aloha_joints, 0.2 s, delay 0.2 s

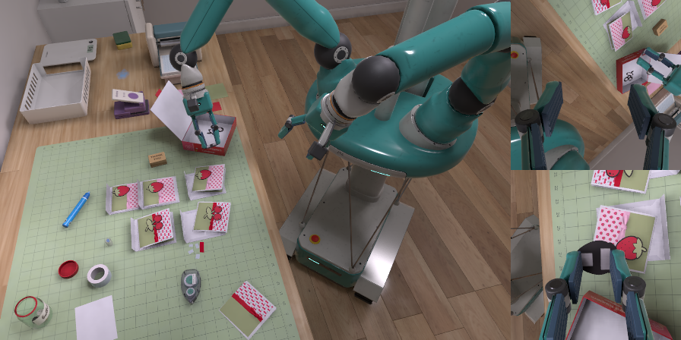R joints 37 23 103 22 49 -95, 452 -377 131, 27 47 -84, 68 -71 -18, 27. L joints -29 36 76 10 63 33, 500 -90 315, 0 -50 -87, 13 -86 50, 64. Torso joints 499. Camera 1005 118 862, -55 -34 -76, -52 85 0
[-0.511, 0.628, 1.329, 0.169, 1.103, 0.575, 0.66, 0.651, 0.399, 1.803, 0.388, 0.849, -1.653, 0.28, 0.499]

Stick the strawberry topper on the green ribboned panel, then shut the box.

[-0.383, 0.680, 1.423, 0.509, 0.899, 0.300, 0.54, 0.635, 0.443, 1.817, 0.738, 0.950, -1.882, 0.27, 0.499]
